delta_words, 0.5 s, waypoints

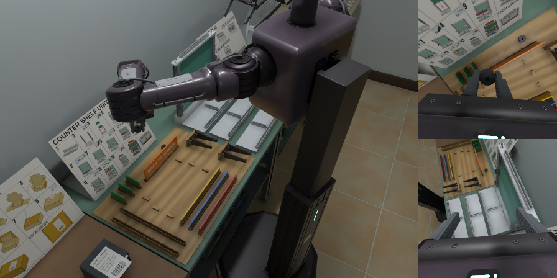R 118 669 1500, -43 76 -48, -74 0 67, 110. L -278 887 990, -15 98 10, 91 10 39, 28. Base. Camera 1137, 0 69 72, 100 0 0

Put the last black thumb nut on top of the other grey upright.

R left 2 up 1 near 3 tipaway 0 L left 2 down 1 near 2 tipaway 0 close 28 B489551655
